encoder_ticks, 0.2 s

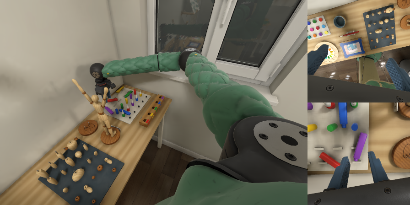R joints 80 40 -92 94 -99 82 15, 828 -184 927, 0 0 -100, -63 77 0, 35. L joints 145 61 -114 120 123 -99 56, 563 311 1410, 0 0 -100, 0 -100 0, 110. Torso joints 747. Base. Head -37 43. Camera 130 -47 1510, 58 -43 -69, -60 -80 1
2955,2506,1003,3113,925,2980,2218,35,3694,2742,747,3416,3452,924,2688,110,747,0,0,2048,1631,2543

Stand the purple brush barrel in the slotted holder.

2936,2492,1003,3090,910,2966,2314,35,3694,2742,747,3416,3452,924,2689,110,747,0,0,2048,1631,2543
